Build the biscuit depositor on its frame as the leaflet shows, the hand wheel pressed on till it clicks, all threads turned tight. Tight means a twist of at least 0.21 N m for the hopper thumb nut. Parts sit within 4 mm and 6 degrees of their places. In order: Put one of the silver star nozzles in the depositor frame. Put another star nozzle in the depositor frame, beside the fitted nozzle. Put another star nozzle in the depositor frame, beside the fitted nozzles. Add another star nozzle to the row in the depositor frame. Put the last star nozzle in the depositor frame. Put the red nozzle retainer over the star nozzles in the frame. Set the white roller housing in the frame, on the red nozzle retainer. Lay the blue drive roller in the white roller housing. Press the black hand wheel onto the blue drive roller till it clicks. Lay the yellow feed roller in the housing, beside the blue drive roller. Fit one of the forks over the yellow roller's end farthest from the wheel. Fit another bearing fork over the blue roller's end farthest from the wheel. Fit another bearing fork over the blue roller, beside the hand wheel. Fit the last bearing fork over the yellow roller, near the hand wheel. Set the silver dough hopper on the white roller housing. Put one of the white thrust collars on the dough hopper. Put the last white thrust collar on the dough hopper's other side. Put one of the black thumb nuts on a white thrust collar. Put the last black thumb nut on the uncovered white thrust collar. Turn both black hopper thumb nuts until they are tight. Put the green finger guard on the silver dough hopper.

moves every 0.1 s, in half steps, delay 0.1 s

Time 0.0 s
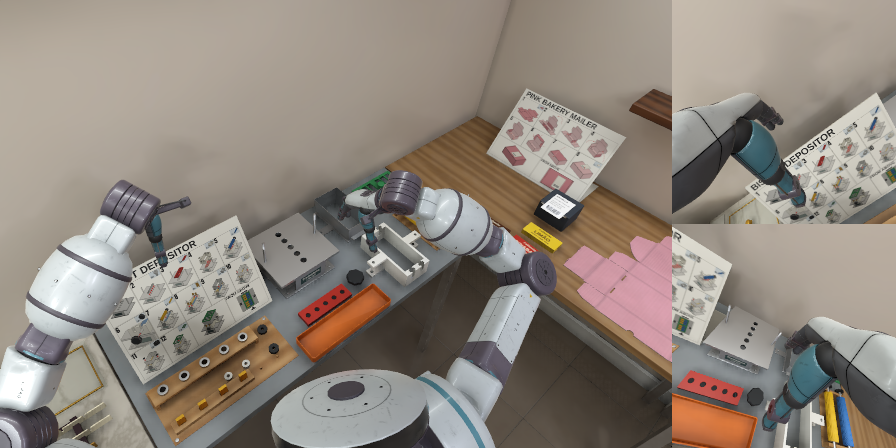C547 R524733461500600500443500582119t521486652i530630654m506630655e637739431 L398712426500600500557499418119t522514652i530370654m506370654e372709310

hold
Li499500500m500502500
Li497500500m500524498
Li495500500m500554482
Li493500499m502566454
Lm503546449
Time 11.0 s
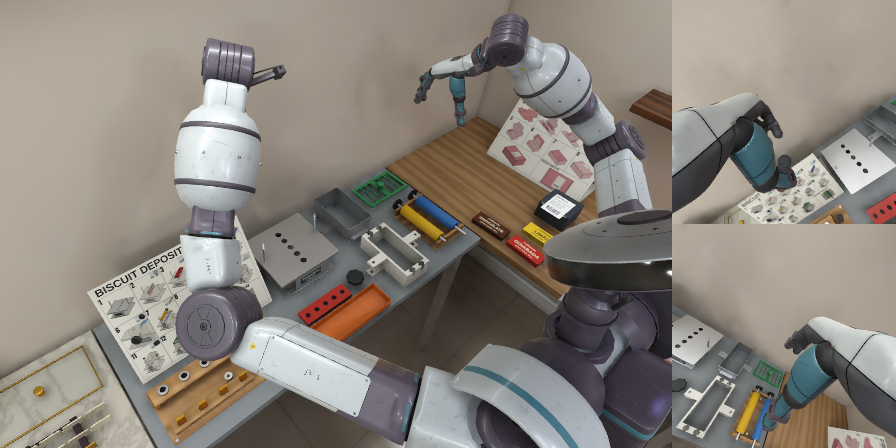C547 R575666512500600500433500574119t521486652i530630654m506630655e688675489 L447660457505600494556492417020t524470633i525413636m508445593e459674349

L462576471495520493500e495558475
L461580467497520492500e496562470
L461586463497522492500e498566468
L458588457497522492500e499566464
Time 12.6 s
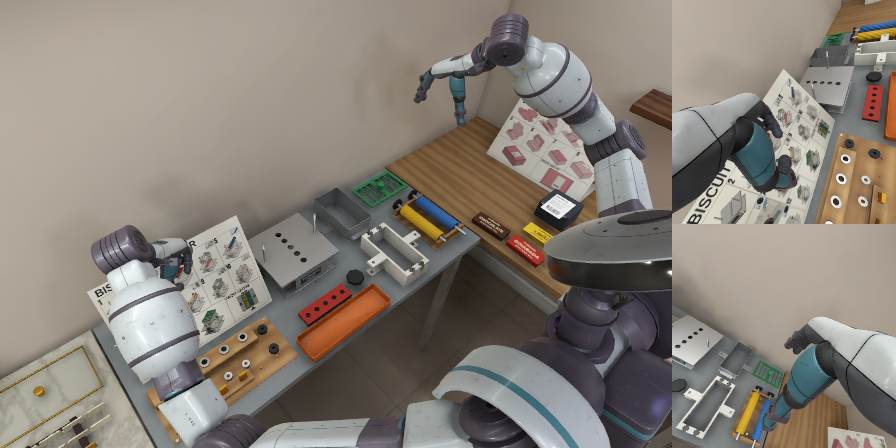C547 R575665512500600500433500574119t521486652i530630654m506630655e688675489 L414740409512599490493491401020t524470633i525413636m508445593e465729307

L475574423506516503500e520534443
L478568424505514503500e519530445
L480564428505512503500e519526447
L483558432505510505500e519522449
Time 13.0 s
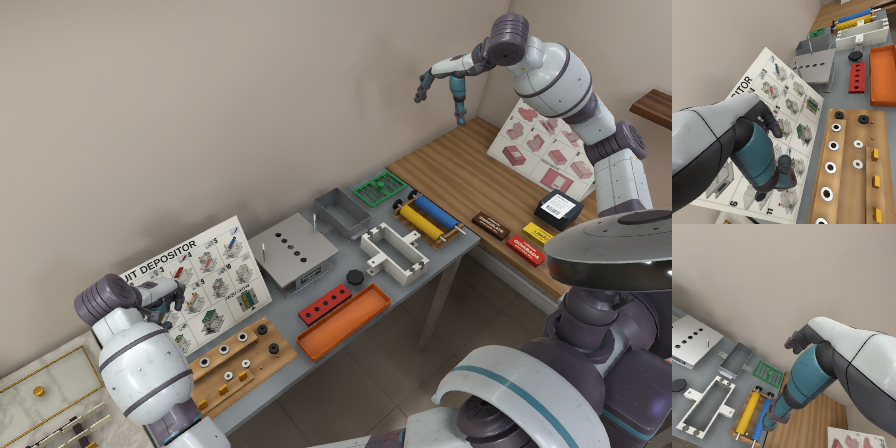C547 R575665512500600500433500574119t521486652i530630654m506630655e688675489 L409754395509599494483495402020t524470633i525413636m508445593e468734298

L483550434505510505500e518518453
L485546437505510505500e516516457
L488542443503508506500e515512462
L489534449503508506500e514508466
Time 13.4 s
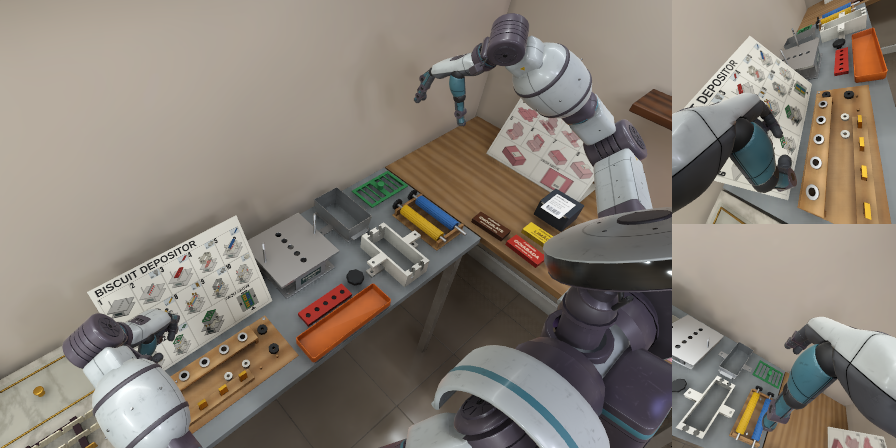C547 R575665512500600500433500574119t521486652i530630654m506630655e688675489 L405766379504600498475499403020t524470633i525413636m508445593e473739285

L490528457503506504500
L493526463501506504500
L494518471501504504500
L497512476500502502500
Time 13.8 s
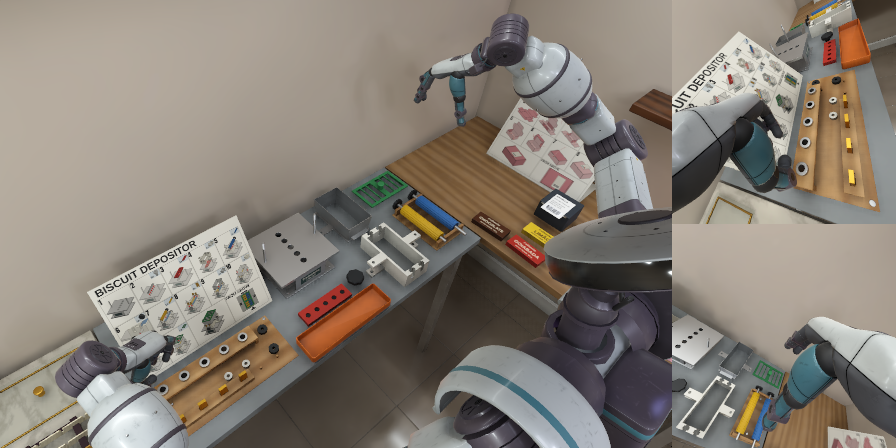C547 R575665512500600500433500574119t521486652i530630654m506630655e688675489 L403772371501600499471500404020t524470633i525413636m508445593e475740280

L498510484500502502500
L499504490
L499502496
hold
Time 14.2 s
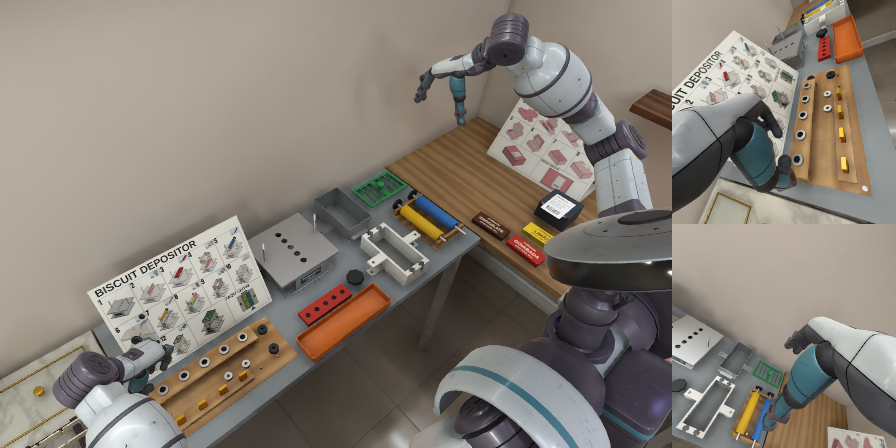C547 R575665512500600500433500574119t521486652i530630654m506630655e688675489 L402774367500600500469500405020t524470633i525413636m508445593e476740277

hold
L495522505
L491542505
L493552505
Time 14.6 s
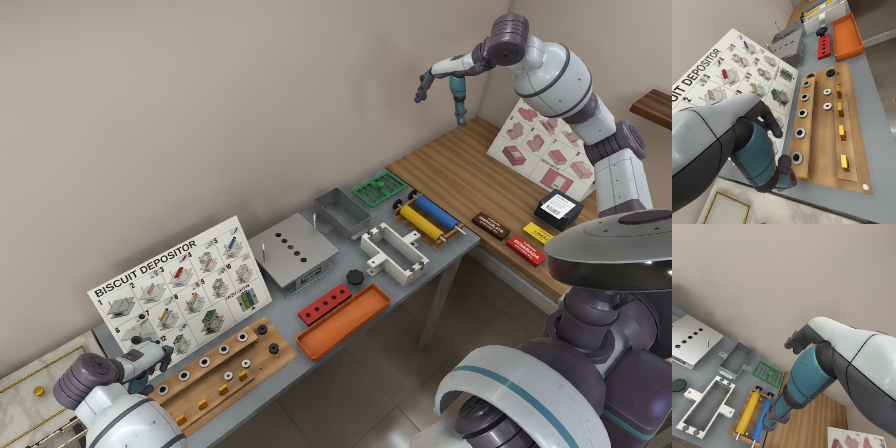C547 R575665512500600500433500574119t521486652i530630654m506630655e688675489 L402777368500600500469500405020t524470633i525413636m508445593e476741278

L496548503500500500500
L500548500
L500546500
L500540500
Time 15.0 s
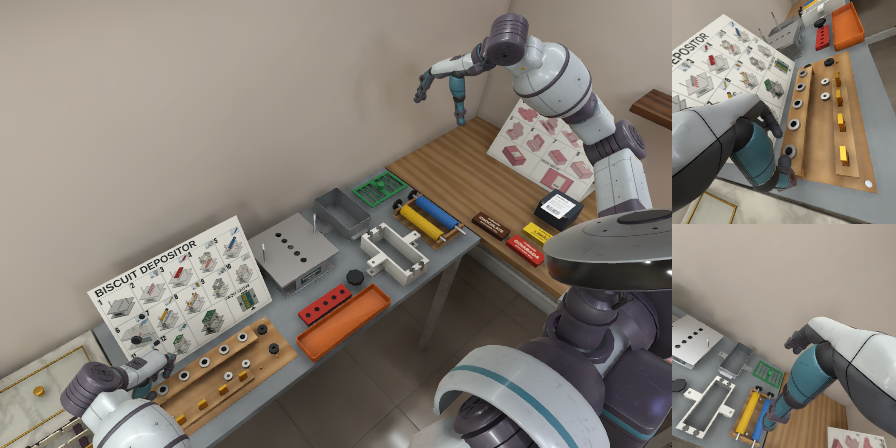C547 R575665512500600500433500574119t521486652i530630654m506630655e688675489 L401789368500600500469500405020t524470633i525413636m508445593e478744281

L500534500
L500520500
hold
hold
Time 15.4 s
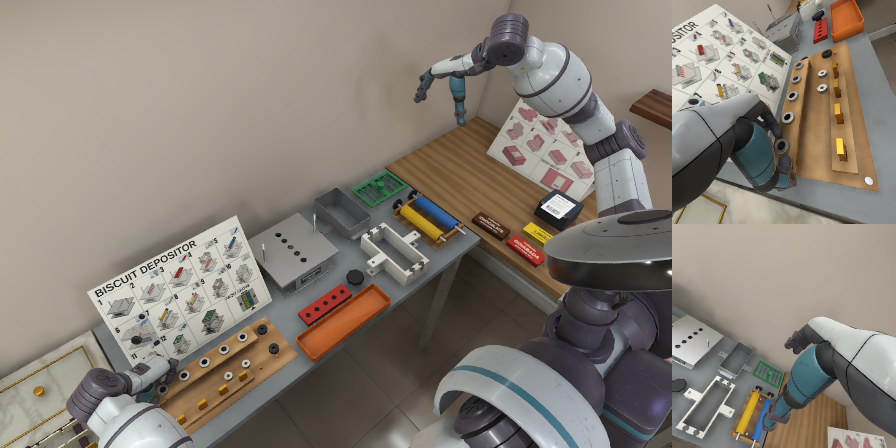C547 R575665512500600500433500574119t521486652i530630654m506630655e688675489 L401793368500600500469500405020t524470633i525413636m508445593e478745281

hold
Lt500498500i500502500
Lt500495500i500505500
Li500505500
Li501505500
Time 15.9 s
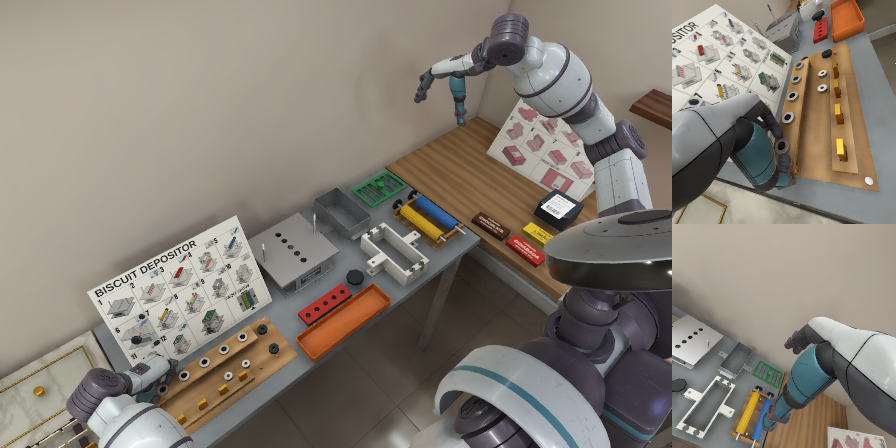C547 R575665512500600500433500574119t521486652i530630654m506630655e688675489 L401793368500600500469500405015t524467633i526417636m508445593e478745281

Lt500498500i501505500
Li501505500
Lt500498500i500500499
Lt500497500
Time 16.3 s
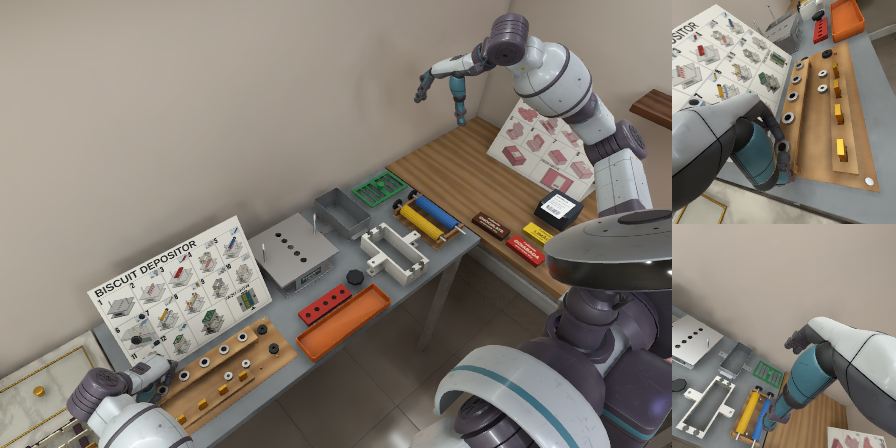C547 R575665512500600500433500574119t521486652i530630654m506630655e688675489 L401793368500600500469500405011t524464633i526421636m508445593e478745281

Lt500501500i500501499
Lt500499499i500506499m500500499
L500498500m500500497
L500476500
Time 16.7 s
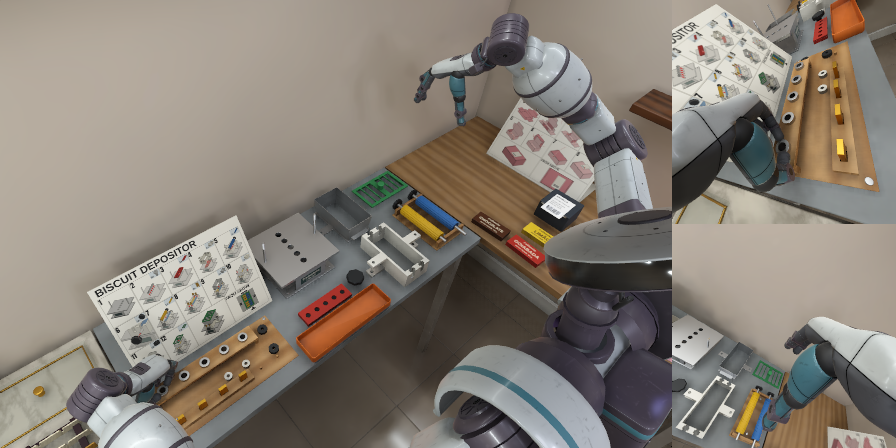C547 R575665512500600500433500574119t521486652i530630654m506630655e688675489 L401793368500600500469500405010t524464633i526422635m508445592e478745281

L502452502
L512430515t501496499i501504499m500500499
L527426533t501495498i501504498m500500498
L546446556t501494498i501505498
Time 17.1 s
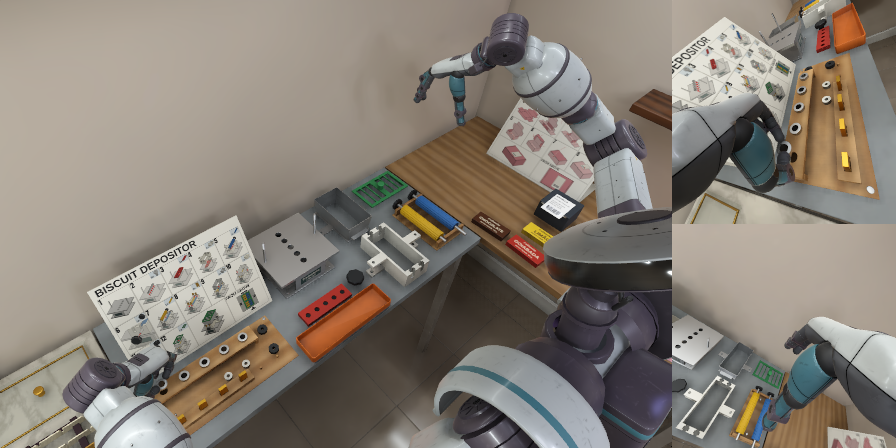C547 R575665512500600500433500574119t521486652i530630654m506630655e688675489 L403782370500600500469500405010t524464633i526423636m508445590e477744280

L561474574t500493498i501506498m500500498
L566492584i501507497m500500498
L564490584t500492497
L566490582t501491496i501508496m500500498
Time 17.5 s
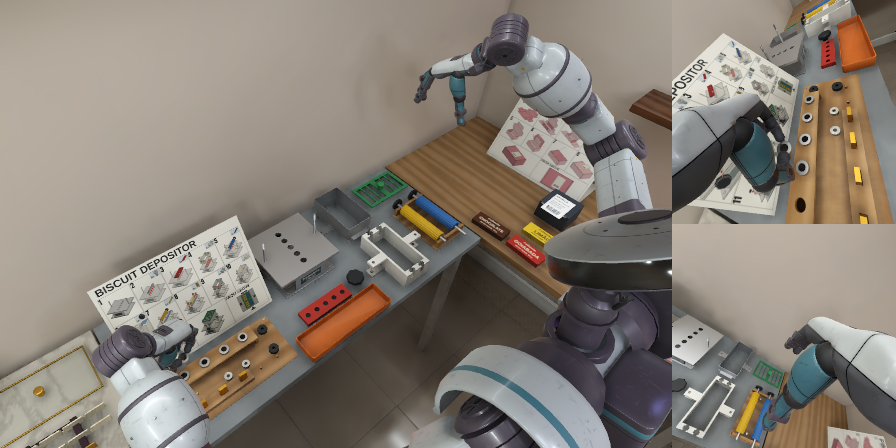C547 R575665512500600500433500574119t521486652i530630654m506630655e688675489 L415777386500600499469499405009t524464634i526423636m508445587e478746284

L566490582i501509496m500500497
L566490582t501490496m500500496
L568490584t501489496i502510496e513524551
L568492582i502511495m500500497
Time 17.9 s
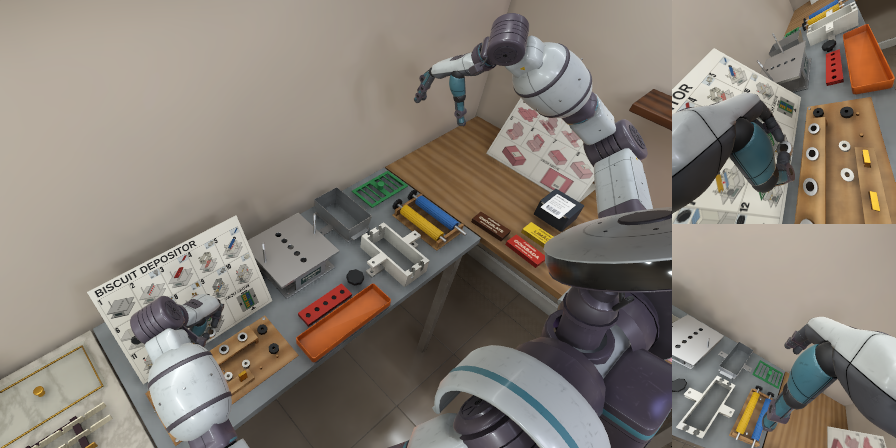C547 R575665512500600500433500574119t521486652i530630654m506630655e688675489 L431774406500600499469499405009t524464634i526423636m508445583e480751296

L566492582
L564488582t501488495i502512494m500499498
L568490582
L568492582
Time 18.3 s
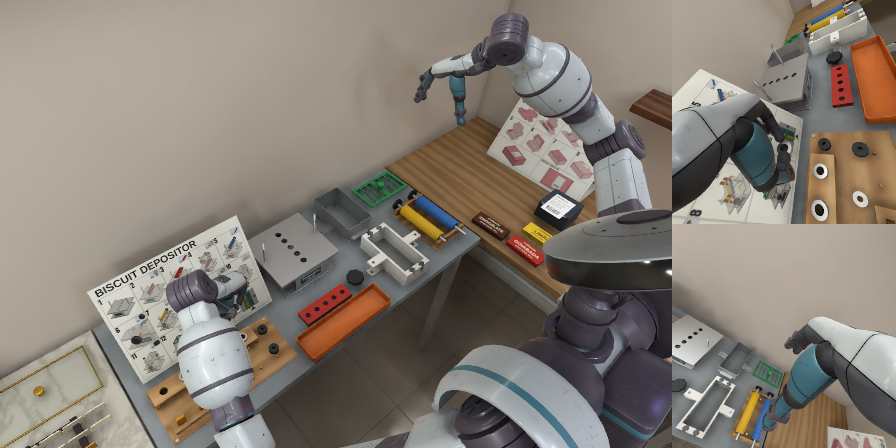C547 R575665512500600500433500574119t521486652i530630654m506630655e688675489 L444773422500600499469499405010t524464634i526423636m508445581e482753305

L566492582t501487495m500500498
L566490584
L568490584
L568490582e524508569
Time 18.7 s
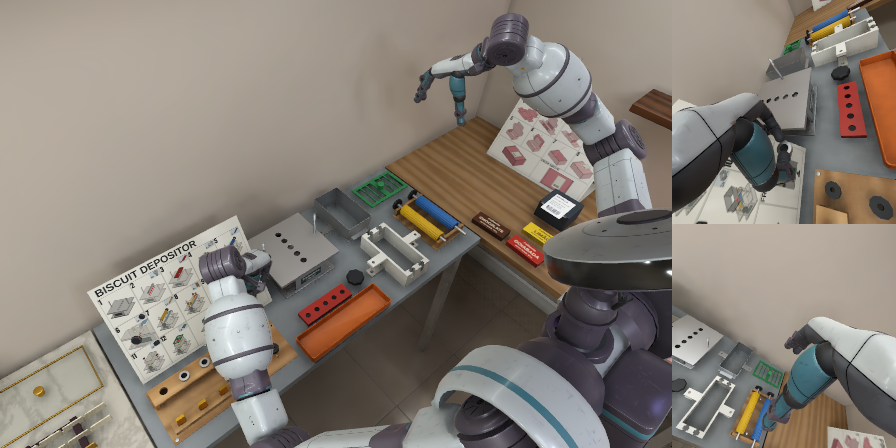C547 R575665512500600500433500574119t521486652i530630654m506630655e688675489 L458771440500600499469499405010t524464634i526423636m508444579e485755318

L566490582
R500500500 L566490582t502485493i503515493
L566490582t502486493i503513493
L565492580t502483492i503516492
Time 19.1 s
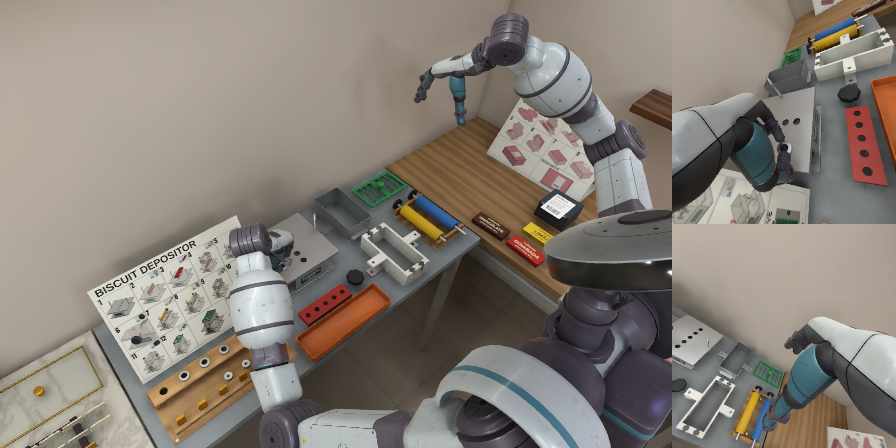C547 R575665512500600500433500574119t521486652i530630654m506630655e688675489 L473769457500600499469499405009t524464634i526423636m508444578e489756333

L560492573t502482491i503517490
L541506551t502481491i503518490
L524516529t502480491i504519490m500500501
L510516511t502479490m500500502
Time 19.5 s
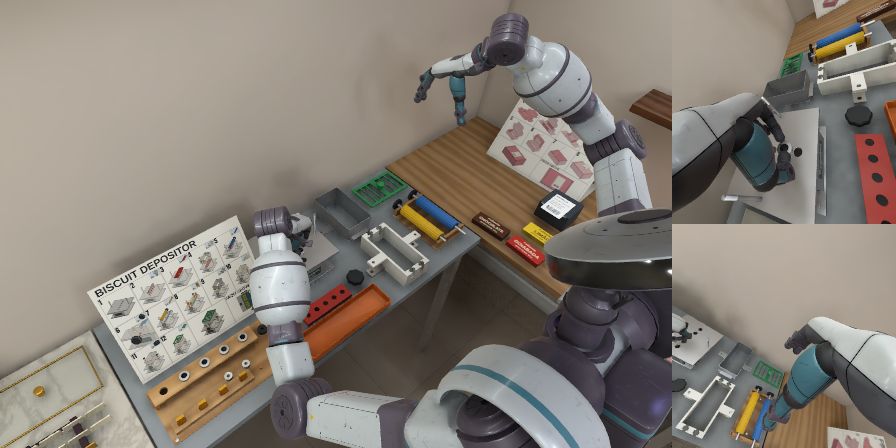C547 R575665512500600500433500574119t521486652i530630654m506630655e688675489 L483769471500600499469499405009t525464634i527423636m508444579e494755346

Li502520489
hold
Lt503479489i501521487
Lt503478488m500500499
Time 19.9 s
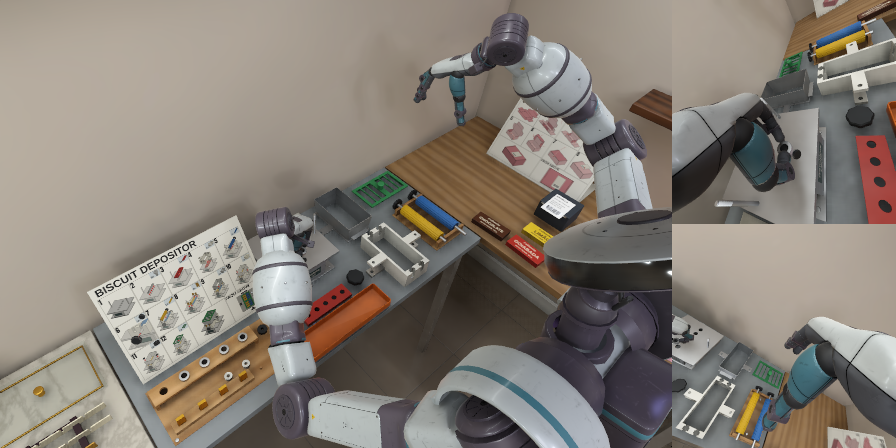C547 R575665512500600500433500574119t521486652i530630654m506630655e688675489 L484770471500600500469500405009t525463634i526423637m508444580e495756347

L502504502495500493500t502477488i503522487
L502508502488500485500i500522486
L500516502488500485500i498523486
L500524502492500489500t503476488i499523485
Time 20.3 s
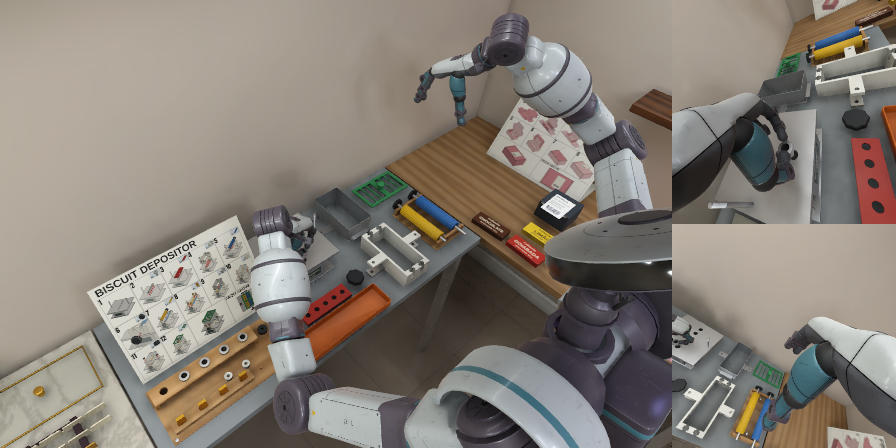C547 R575665512500600500433500574119t521486652i530630654m506630655e688675489 L485772472508599494469496405009t524463634i528423637m508444579e495754350

L500530502495500495500
L500528500t504475486i503524484
L500526500
L502526500
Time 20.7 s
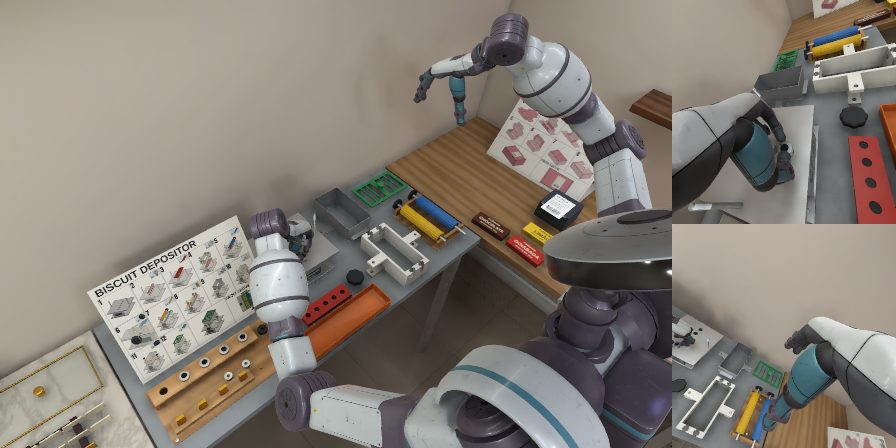C547 R575665512500600500433500574119t521486652i530630654m506630655e688675489 L485778472510599491469495405009t525463635i528423637m508444579e496755350

hold
L500504500
hold
hold
Lt502480490i503520489m500500499
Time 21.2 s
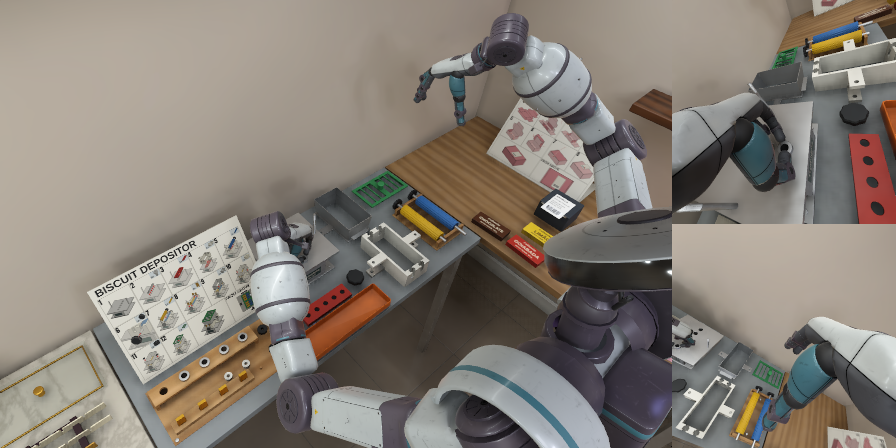C547 R575665512500600500433500574119t521486652i530630654m506630655e688675489 L485780472510599492469495405009t525463635i527423637m508444579e497756350

Lt501493497i501507497m500500499
Lt500501500i499500500m500500501
Li499499500m500500501
Lt500501500i500498500
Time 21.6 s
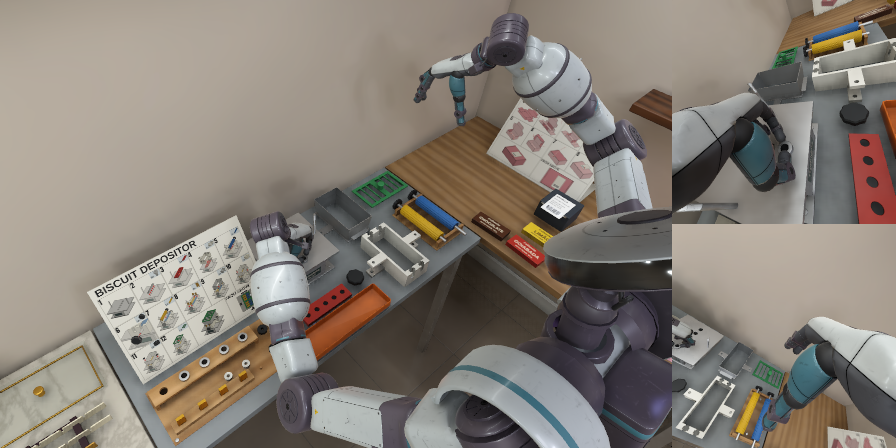C547 R575665512500600500433500574119t521486652i530630654m506630655e688675489 L485780472510599492469495405009t525464635i527423637m509444579e497756350

Lt500502500i500498500
Lt499504499i499495499m500501506
L500502500t499506499i498493498m500502509
Lt499506499i498493498m500501509
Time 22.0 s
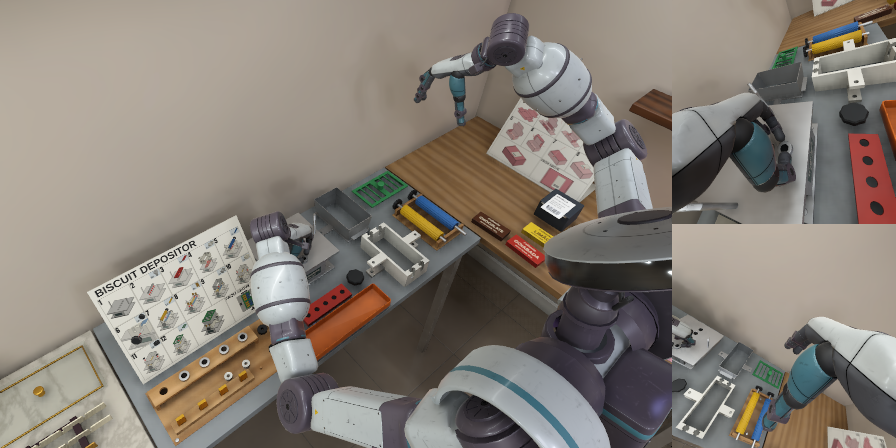C547 R575665512500600500433500574119t521486652i530630654m506630655e688675489 L485780472510599492469495405014t525467634i527419636m508445583e497756349

Lt500503500m500500507
Li500498500
hold
L500496500m500500501
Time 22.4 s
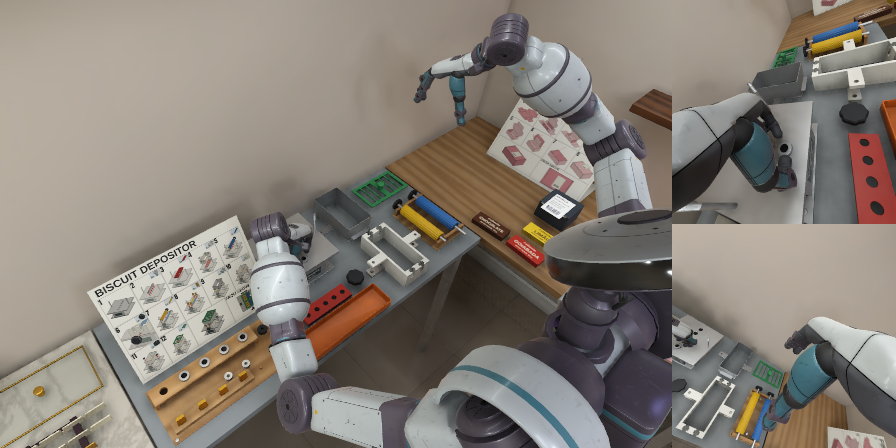C547 R575665512500600500433500574119t521486652i530630654m506630655e688675489 L485781472510599492469495405020t524471634i525413635m508446592e497756349

L498474498
L493450493
L478436473
L461440449502502502500
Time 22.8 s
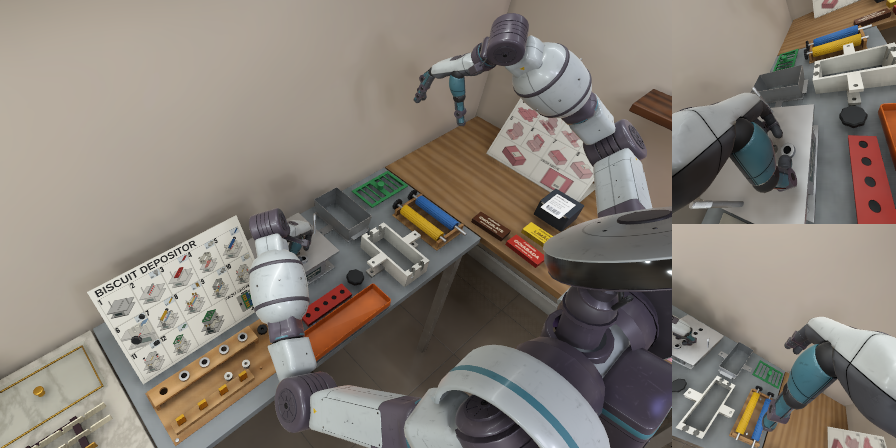C547 R575665512500600500433500574119t521486652i530630654m506630655e688675489 L484775471510599492469495405020t524471634i525413635m508446592e495754350

L444464427
L436490416500500502500
L432508412500500502500e480510428
L432510412502500502500
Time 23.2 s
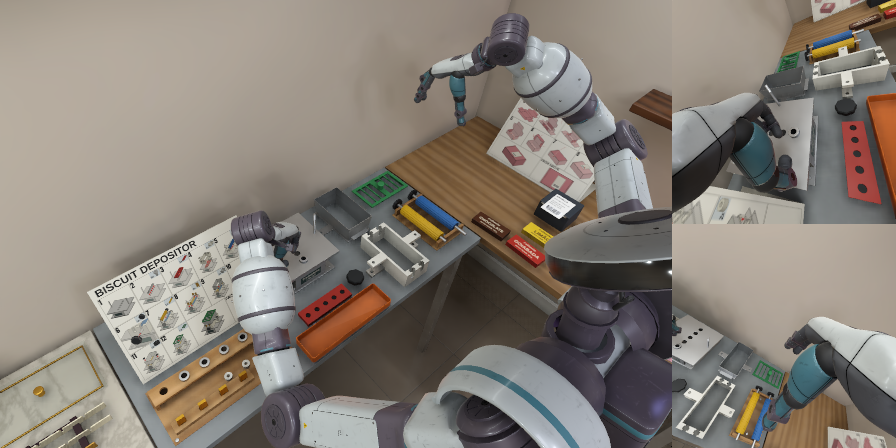C547 R575665512500600500433500574119t521486652i530630654m506630655e688675489 L474767457508599493469496405020t525471634i525413635m508446592e489753339

L434512414
L434510414500500502500
L432510412500500502500
L432510412500500502500
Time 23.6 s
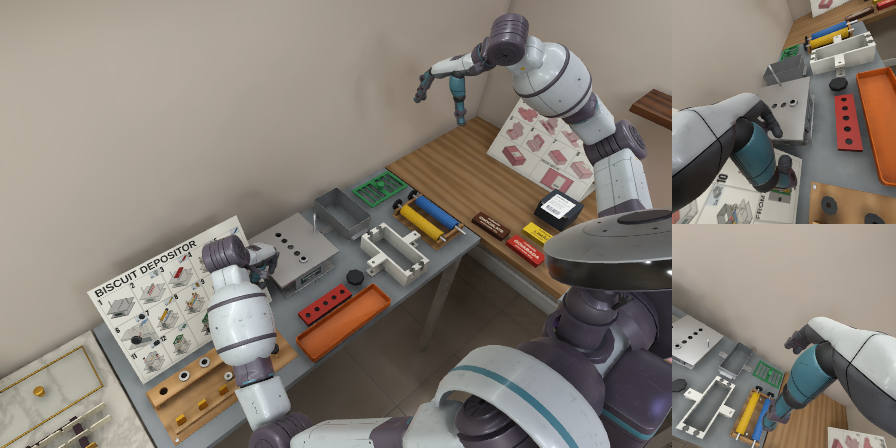C547 R575665512500600500433500574119t521486652i530630654m506630655e688675489 L459769439506600495469497405020t525471634i525413635m508446592e485754323

L434510414502500502500
L434510414
L434510412500500502500
L434510414501500504500
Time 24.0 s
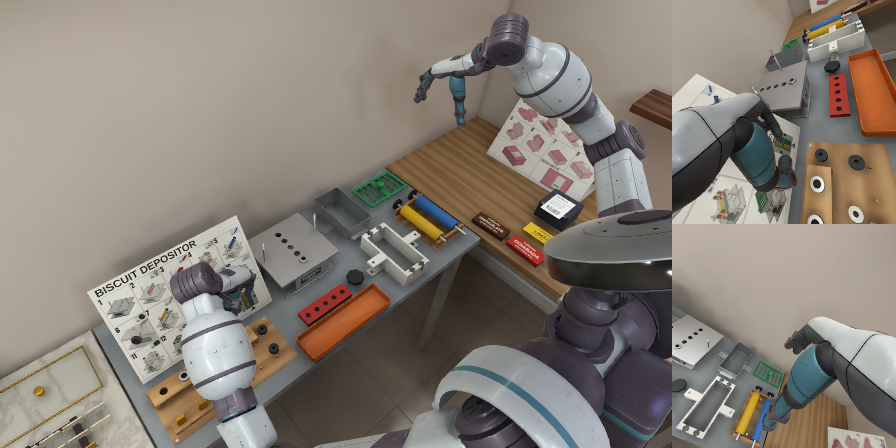C547 R575665512500600500433500574119t521486652i530630654m506630655e688675489 L445771420505600497469498405020t525471634i525413635m508446592e482753307

L434512414501500504500e496492442
L434510414502500502500
L434510414502500502500
L434512414
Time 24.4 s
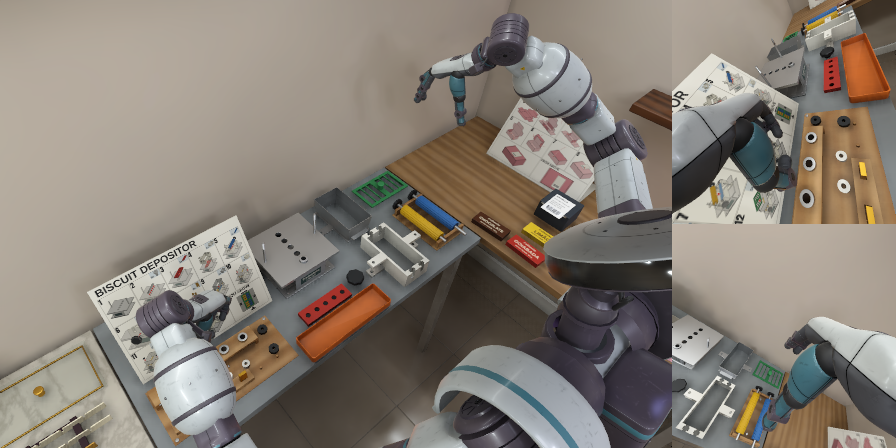C547 R575665512500600500433500574119t521486652i530630654m506630655e688675489 L430773401503600498469499405020t525471634i525413635m508446592e481751294

L436522416501500504500
L439536422
L453562438500498502500
L470578460
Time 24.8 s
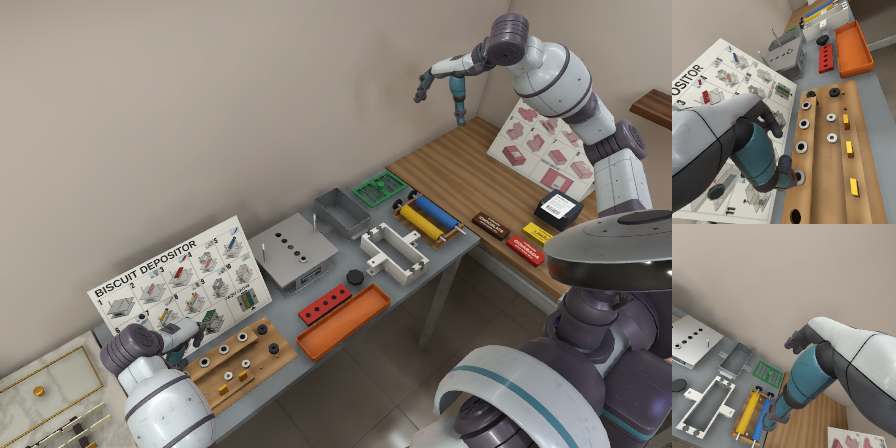C547 R575665512500600500433500574119t521486652i530630654m506630655e688675489 L415779382501600500469500405020t524471634i525413635m508446592e480748282

L485572482
L495550495
L500528500
hold
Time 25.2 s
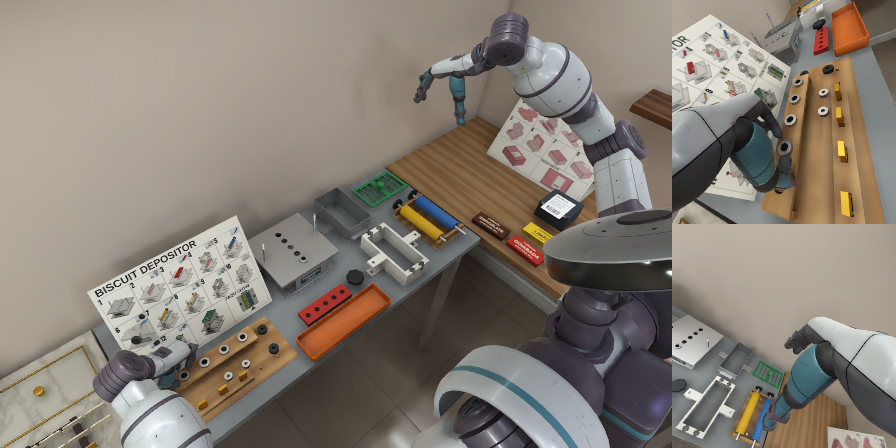C547 R575665512500600500433500574119t521486652i530630654m506630655e688675489 L412792378501600500469500405020t525471634i525413635m508446592e482750282

hold
hold
hold
hold
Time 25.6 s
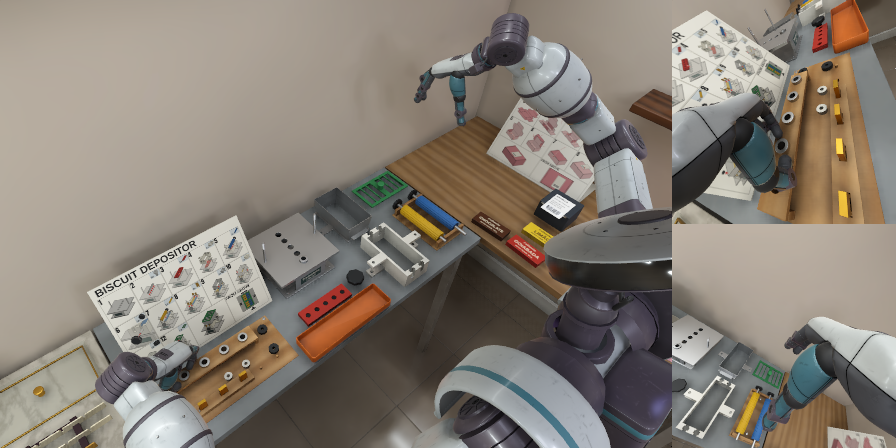C547 R575665512500600500433500574119t521486652i530630654m506630655e688675489 L412793378501600500469500405020t525471634i525413635m508446592e482751282

Lt500496500i500503500
Lt499495500i500505500
hold
Li501505500
Li500505500
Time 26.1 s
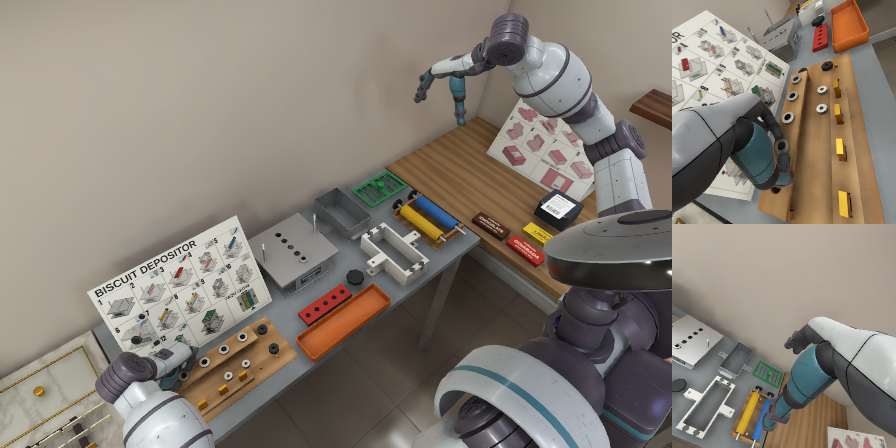C547 R575665512500600500433500574119t521486652i530630654m506630655e688675489 L412793378501600500469500405014t524466634i526418635m508446592e482750282

Lt500499499i500502500
Lt501497500i500499500
Lt501496500
hold
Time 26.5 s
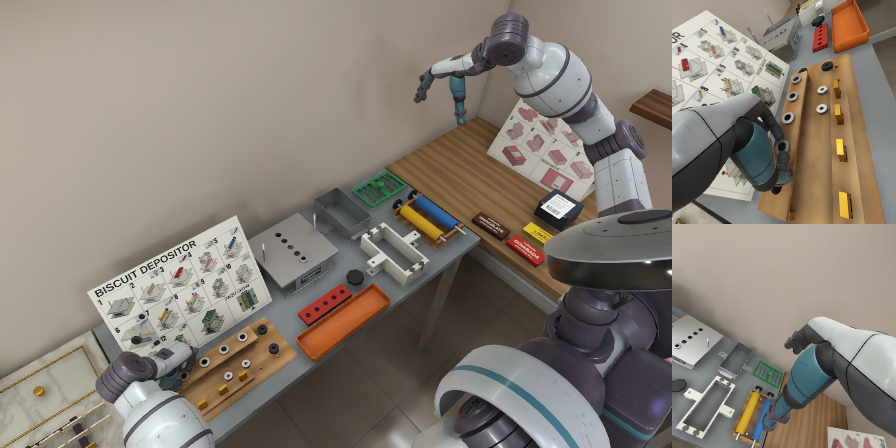C547 R575665512500600500433500574119t521486652i530630654m506630655e688675489 L412793378500600500469500405011t524464633i526419635m508446592e482750282

Lt500497500
Lt500499498i501504498
Lm500500498
L500488500
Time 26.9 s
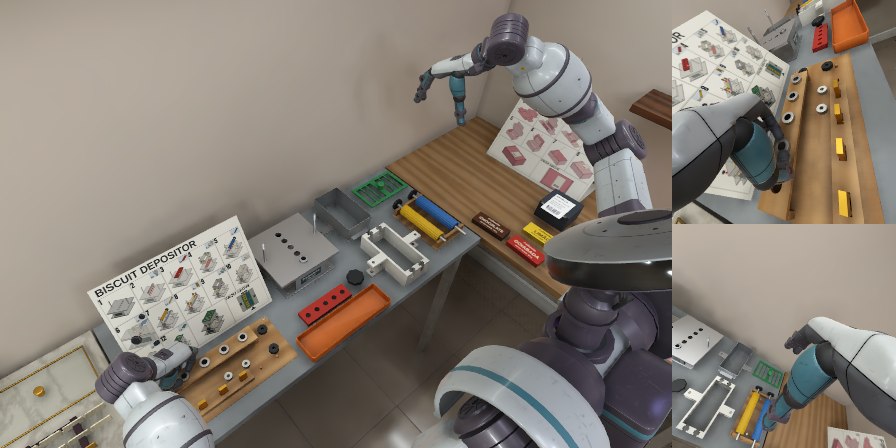C547 R575665512500600500433500574119t521486652i530630654m506630655e688675489 L412793378501600500469500405009t524462633i526419635m508446592e482750282

L500464500m500500498
L505438509t500497500i500503500m500500498
L518424528500502500500t500497499i500503499m500500498
L535434550500502500500t500495499i500504499m500500498
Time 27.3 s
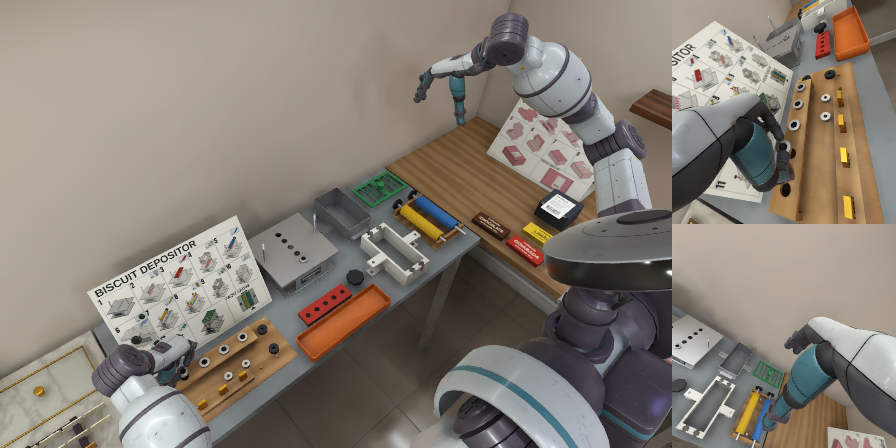C547 R575665512500600500433500574119t521486652i530630654m506630655e688675489 L413784379500600500469500405009t524463633i526421635m509446590e481749282

L548458572500502500500t501495498i501505498
L558482585500502500500t501494498i501506498m500500499
L559488589500504500500t501493498i501507498m500500499
L559488589e508518557
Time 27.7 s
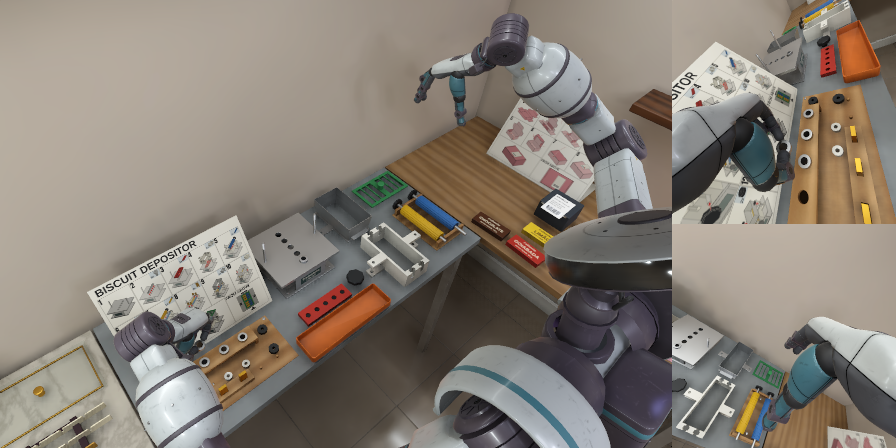C547 R575665512500600500433500574119t521486652i530630654m506630655e688675489 L425776397500600499467499406008t525462633i526421635m509446588e480750291

L559488589502502500500t500492497i501508497m500500499e510518561
L561488589502502500500t501491496i502509496m500500499e510516559
L560488587502504500500
L560490587t501490496i502510496m500500499
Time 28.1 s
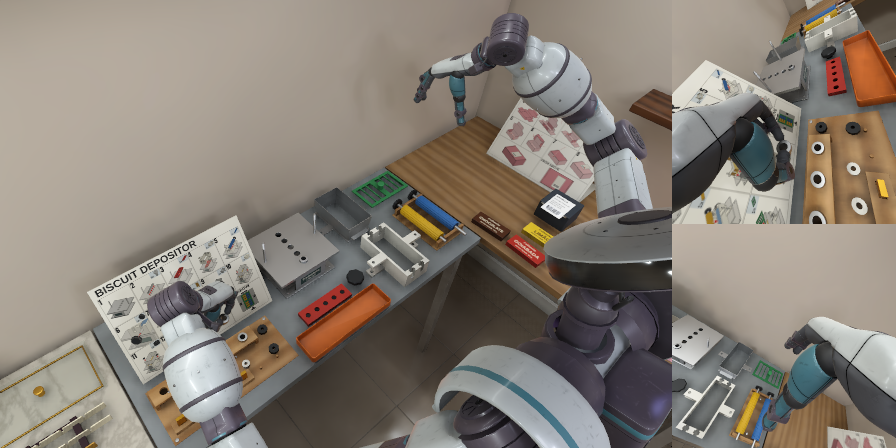C547 R575665512500600500433500574119t521486652i530630654m506630655e688675489 L436774414500600500466500406008t525462633i526421636m509446587e481752301

L559488589
L559488589502502500500t501489495i502511495m500500499
L560488587502504500500
L560488587t501487495i502513494m500500499
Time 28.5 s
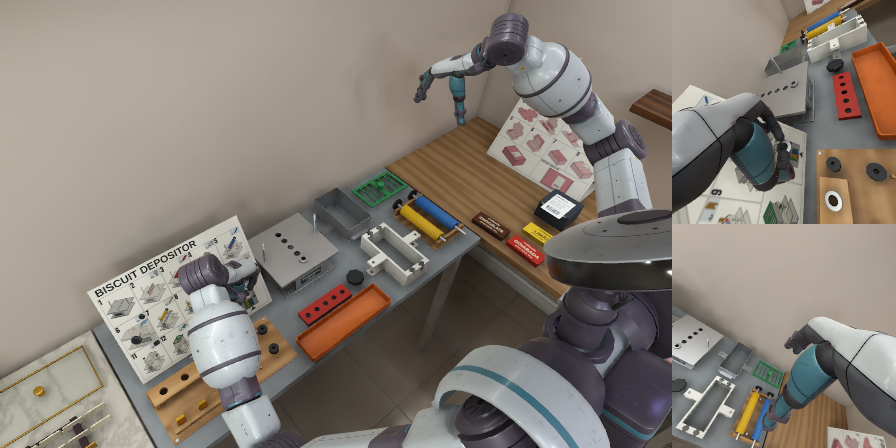C547 R575665512500600500433500574119t521486652i530630654m506630655e688675489 L449772433500600500464500407008t525462633i527421636m509446586e483754315

L560488587500502502500
L560488587t501486494i502514493m500500499
L560488587502502500500
L560488587502504500500e525496577
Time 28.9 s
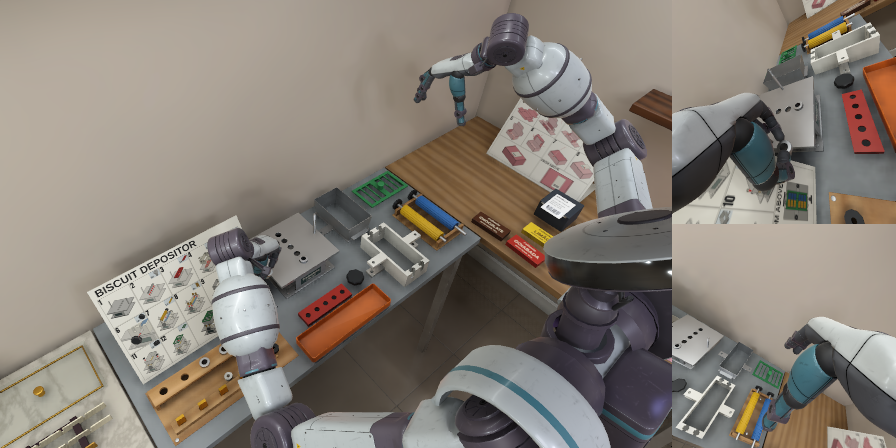C547 R575665512500600500433500574119t521486652i530630654m506630655e688675489 L462769452500600500462500407008t525462634i527421636m509446585e486753330

L560488587t501484493i502515493m500499499
L558492587
L558500583500502500500t501483492i503516492m500500499
L545512563
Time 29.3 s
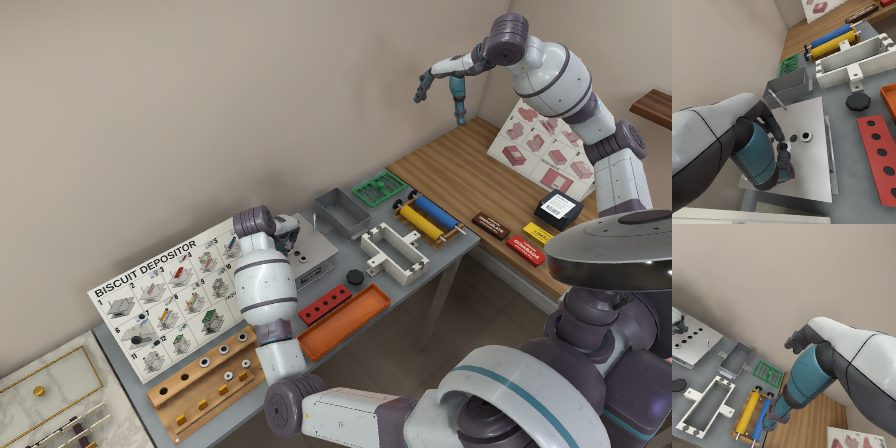C547 R575665512500600500433500574119t521486652i530630654m506630655e688675489 L476768472500600500460500408008t525462634i526421636m509445584e492751350

L523526533502502502500i503517491m500500499
L505530509t501482491i503518490m500500499
L500516500
hold
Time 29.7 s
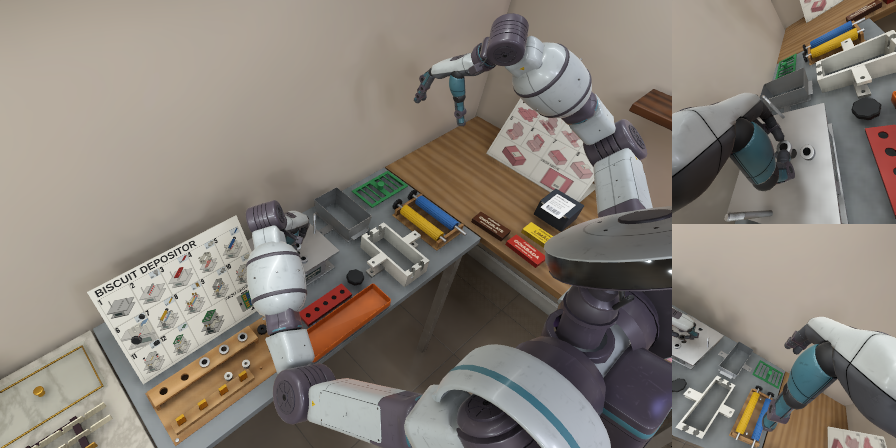C547 R575665512500600500433500574119t521486652i530630654m506630655e688675489 L480772477500600500459500409008t525462634i526421636m509445583e495752353

Lt502481490i504519489m500500499
hold
L500502502497500496500t501480490i504520489m500500499
L499504504490500489500t501479489i504521488m500499499
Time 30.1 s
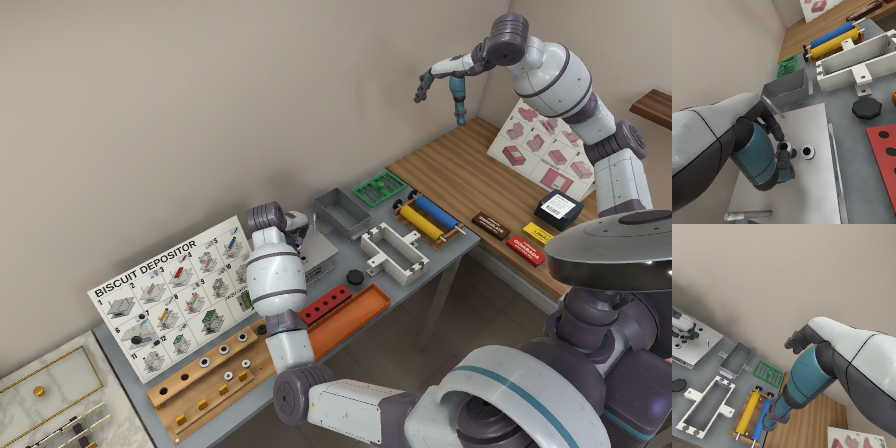C547 R575665512500600500433500574119t521486652i530630654m506630655e688675489 L480772477500600500459500409008t525462634i526421636m509445582e495751353

L499508506484500484500
L499514506484500484500
L501520506488500487500t502478488i505522487m500500499
L500528502
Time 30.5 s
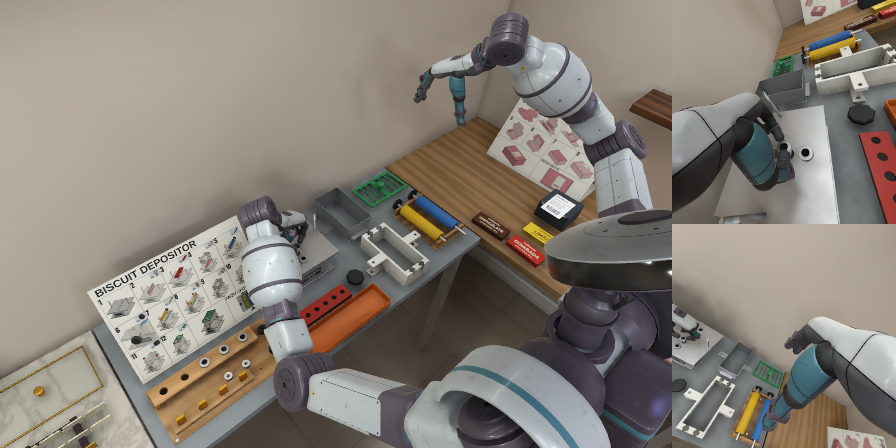C547 R575665512500600500433500574119t521486652i530630654m506630655e688675489 L480775478511599489459495409009t525462634i526421636m509444581e495747359

L500528500t502477488i505523487m500500499
L500526500
L500518500t502476487i505524486m500500499
L500510500
